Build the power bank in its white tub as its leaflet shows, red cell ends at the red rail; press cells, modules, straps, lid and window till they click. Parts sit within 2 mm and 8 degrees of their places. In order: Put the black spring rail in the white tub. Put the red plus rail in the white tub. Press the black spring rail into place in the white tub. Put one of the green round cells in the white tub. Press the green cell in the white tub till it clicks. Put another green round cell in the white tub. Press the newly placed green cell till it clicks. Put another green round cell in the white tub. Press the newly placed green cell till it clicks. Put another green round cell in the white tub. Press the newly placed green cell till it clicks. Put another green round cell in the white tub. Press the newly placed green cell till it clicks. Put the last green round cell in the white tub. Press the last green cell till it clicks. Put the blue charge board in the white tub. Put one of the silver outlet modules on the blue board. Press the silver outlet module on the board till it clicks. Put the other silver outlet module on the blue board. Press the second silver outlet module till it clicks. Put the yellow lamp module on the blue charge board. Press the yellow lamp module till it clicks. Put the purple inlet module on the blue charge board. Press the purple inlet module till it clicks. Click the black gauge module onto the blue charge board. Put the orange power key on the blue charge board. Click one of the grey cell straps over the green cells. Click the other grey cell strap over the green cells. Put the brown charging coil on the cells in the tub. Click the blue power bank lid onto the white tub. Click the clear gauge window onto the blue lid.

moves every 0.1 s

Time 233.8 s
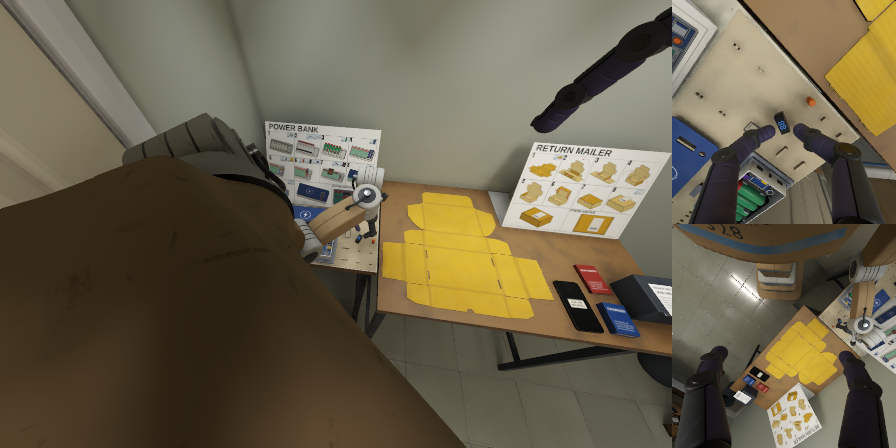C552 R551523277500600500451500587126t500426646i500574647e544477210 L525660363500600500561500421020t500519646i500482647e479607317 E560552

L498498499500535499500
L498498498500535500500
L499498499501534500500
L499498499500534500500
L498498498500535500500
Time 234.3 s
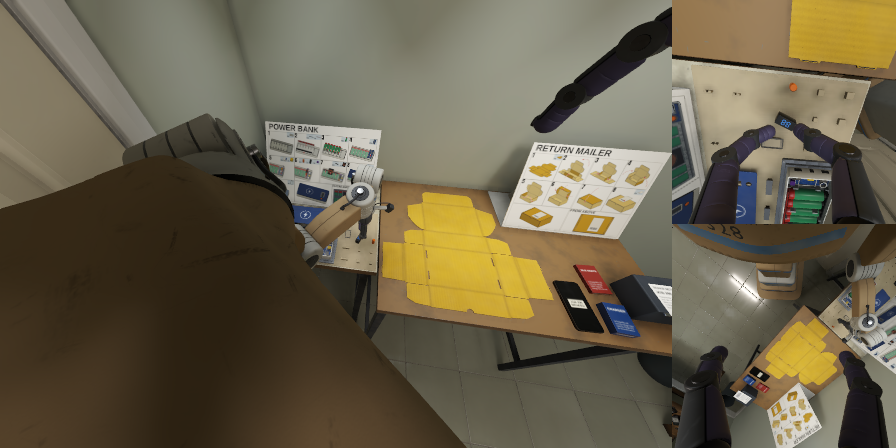C552 R551523277500600500451500587126t500426646i500574647e544477210 L524659363501600500492500400020t500519646i500482647e479608314 E560552

L498498499501535500500
L498499499501534500500
L498499498500527500500
L499498498500519500500
L499498499500510500500
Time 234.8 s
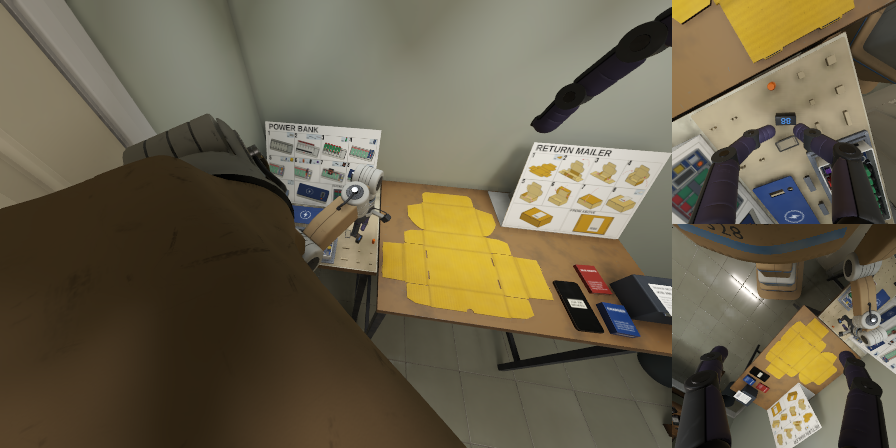C552 R551523277500600500451500587126t500426646i500574647e544477210 L523659363501600500445501417020t500519646i500482647e480609312 E560552

hold
hold
hold
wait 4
L500504499500499500500
L500510498500498500500
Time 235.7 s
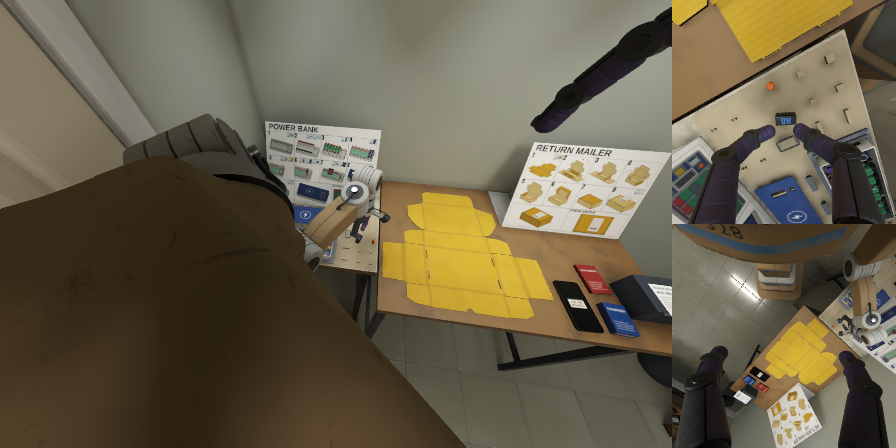C552 R551523277500600500451500587126t500426646i500574647e544477210 L523660363500600500444500417020t500519646i500482647e480609311 E560552

L500512498
L499511498
L499506498
hold
L500499499
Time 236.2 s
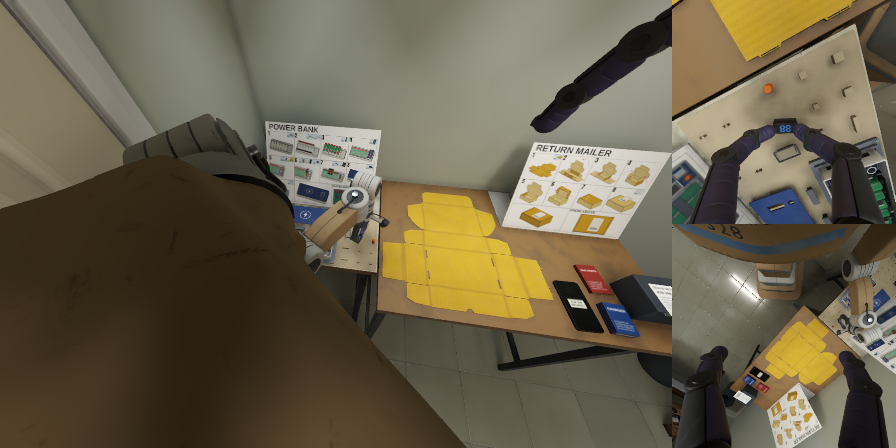C552 R551523277500600500451500587126t500426646i500574647e544477210 L523665363501600500446500416020t500519646i500482647e480609310 E560552

Lt500494500i500505500
hold
Lt500496500i500501500
Lt500494498i500507498
Lt500493497i500510496
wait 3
L499496499
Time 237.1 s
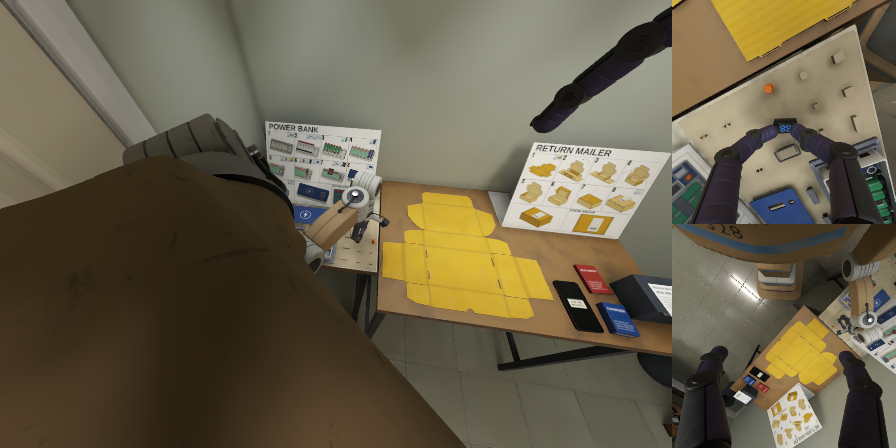C552 R551523277500600500451500587126t500426646i500574647e544477211 L523665364501600500446500416013t500515646i500485646e480609311 E560552

L499490499
L500481499
L497475497500499500500
L481477493500494500500
L464485489500487500500
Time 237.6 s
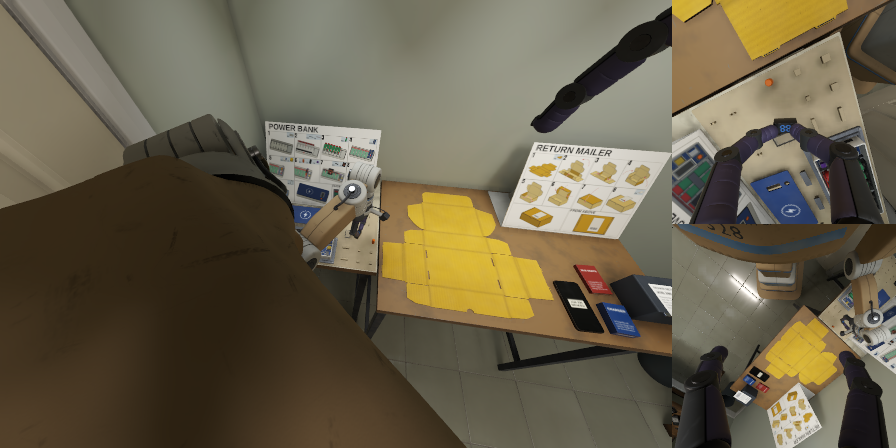C552 R551523277500600500451500587126t500426646i500574647e544477210 L520656362501600500449500414013t500515646i500485646e476609310 E560552

L454493486500482500500
L450499484500480500500
L455502486499482501500
L463503488499485501500
L475502492500490501500
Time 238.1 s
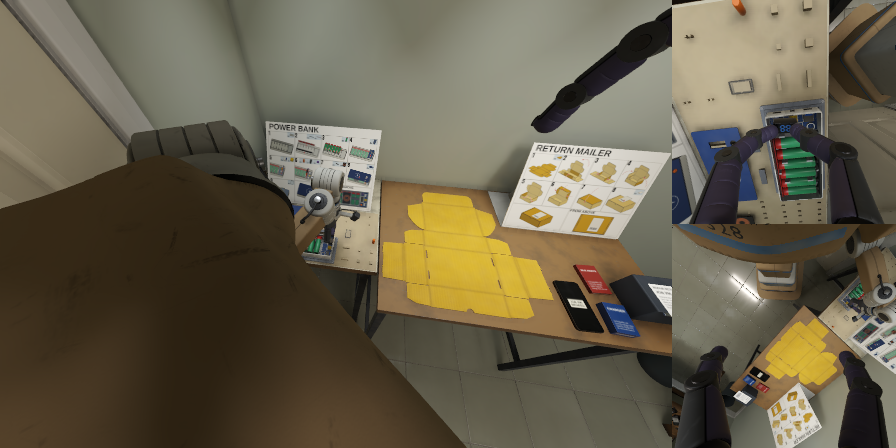C552 R552523277500600500451500587126t500426646i500574647e545477210 L498656357501600500476500403013t500515646i500485646e462611300 E560552

L484500494500494501500
L492499497500497501500
hold
hold
hold
hold
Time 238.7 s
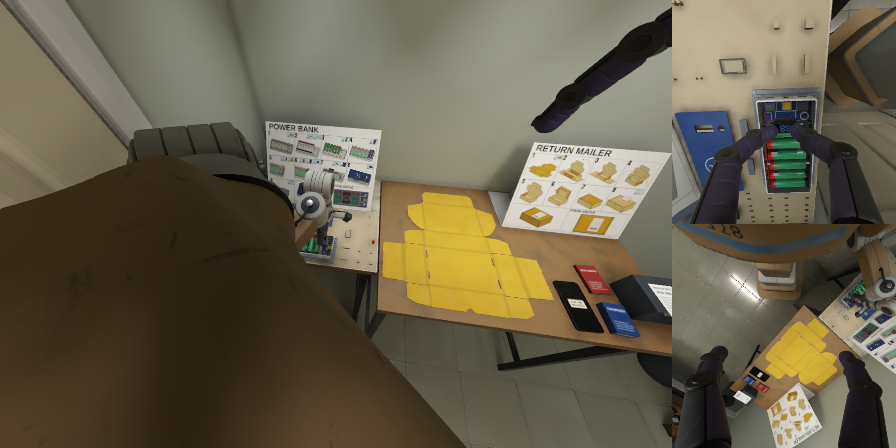C552 R552523277500600500451500587126t500426646i500574647e545477210 L492656355500600500484500401013t500515646i500485646e460611298 E560552

hold
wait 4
L500501498
L500503498
L500505498
L500508499
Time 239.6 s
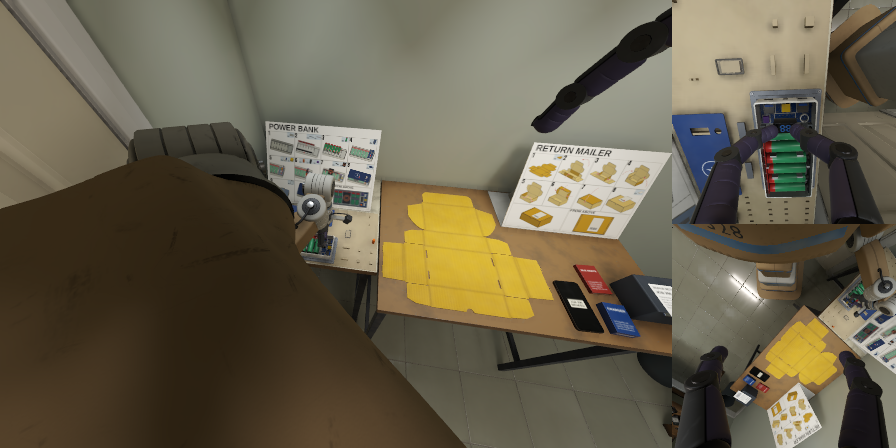C552 R552523277500600500451500587126t500426646i500574647e545477210 L492659355500600500484500401013t500515646i500485646e460611297 E560552

L500509499
L500509499
L500508498
L499507498
L499508498
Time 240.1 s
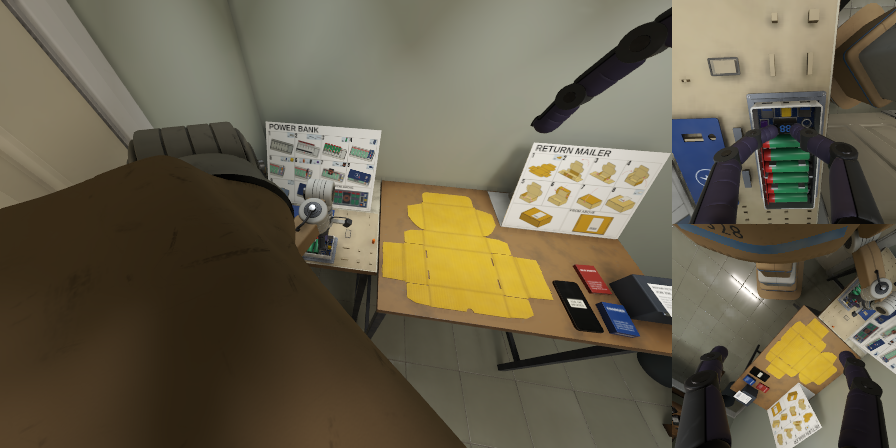C552 R552523277500600500451500587126t500426646i500574647e545477211 L492663355500600500484501401013t500515646i500485646e461612296 E560552

L499510499
hold
hold
hold
L499507499
L499504498t500496499i500507499
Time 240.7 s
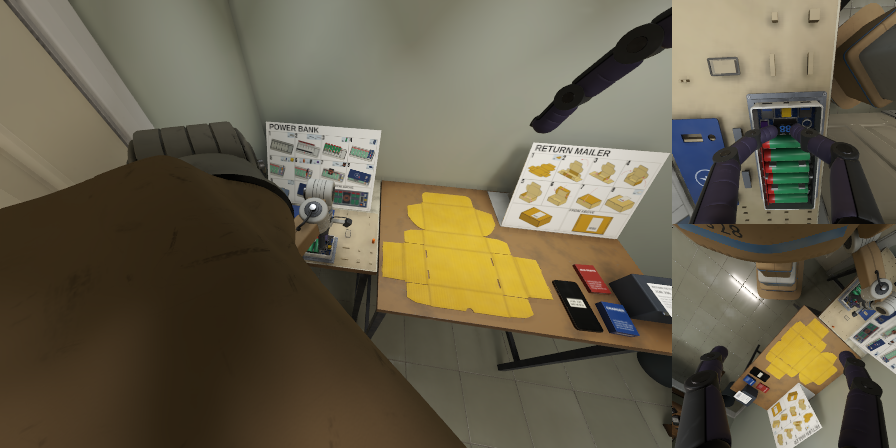C551 R552523277500600500451500587126t500426646i500574647e545478212 L492663356500600500484500401013t500515646i500485646e462612297 E560552

L499500498t500501500i500501500
L499497498t500504501i500497501
L499493498
L499491498t500504501i500496501
L499493498t500501500i500498500
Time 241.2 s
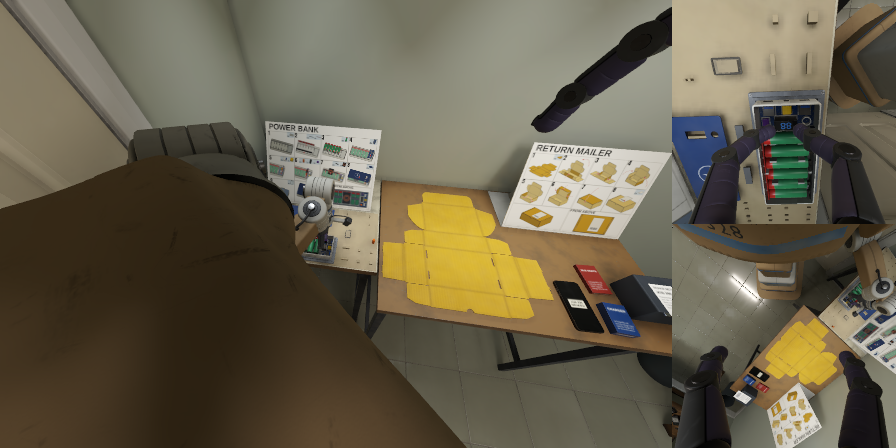C552 R552523277500600500451500587126t500426646i500574647e545477210 L492661355500600500484500401020t500519646i500482647e461612296 E560552

L500496498
hold
hold
hold
hold
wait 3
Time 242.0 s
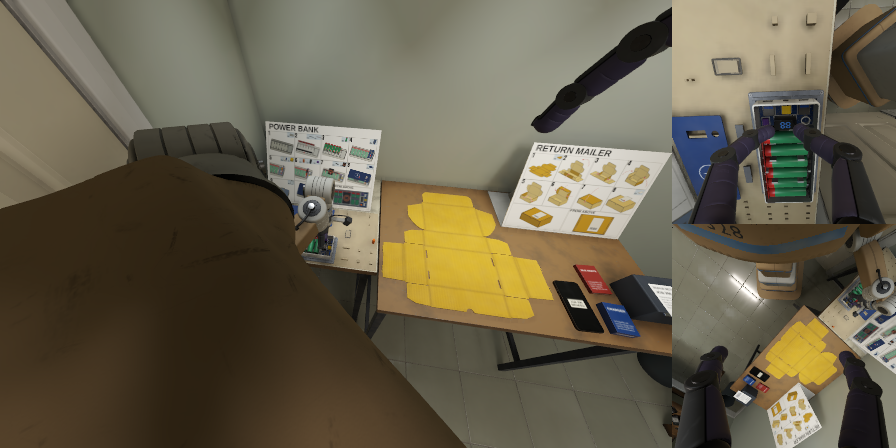C552 R552523277500600500451500587126t500426646i500574647e545477210 L492660355500600500484500401021t500519646i500482647e461612296 E560552

L505498500500494499500t500497499i500503499
L512496501500487499500t500492498i500510497
L522495501500478500500t500497499i500504499
L529494502500470500500t500493498i500510497
L532493503500466500500t500504501i500496502
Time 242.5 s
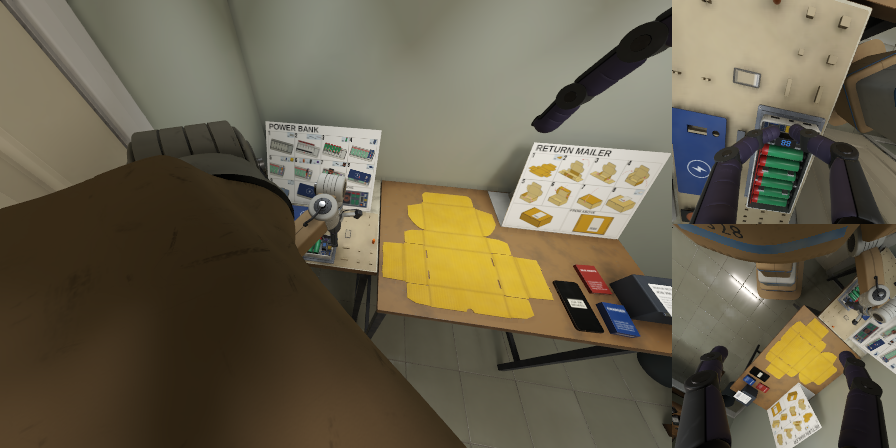C552 R552523277500600500451500587126t500426646i500574647e545477210 L501659356500600500517500401008t500513645i500489645e463611302 E560552

L533494503500464500500
L534496503500464499500
L534497503500464499500
L534498503500464499500
L534499503500464499500
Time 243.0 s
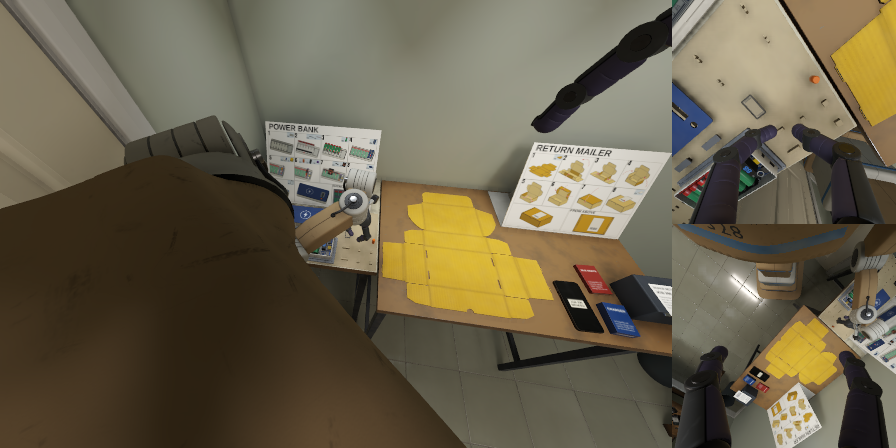C552 R552523277500600500451500587126t500426646i500574647e544477210 L520658358500600500575500434016t500517646i500484647e473609314 E560552

L533501503500465499500
L532502503500466500500
L525501502500474500500
L515499500501484499500
L507498499501492499500
